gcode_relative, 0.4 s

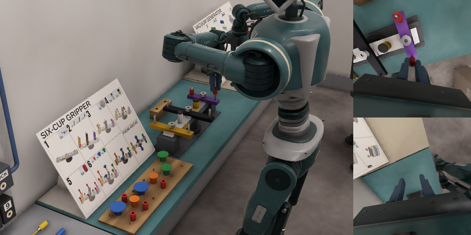R 325 -359 172, 0 -1 -100, -98 17 0, 39. L 331 -135 139, -1 0 -100, -51 -86 1, 17. Base. Camera -351 1486 1027, 40 -76 -50, -88 -47 0

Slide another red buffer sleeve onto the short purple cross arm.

T2 G91 G1 X-0.5 Y-0.7 Z-22.7 A0.1 B0.0 C-0.1 S0.0
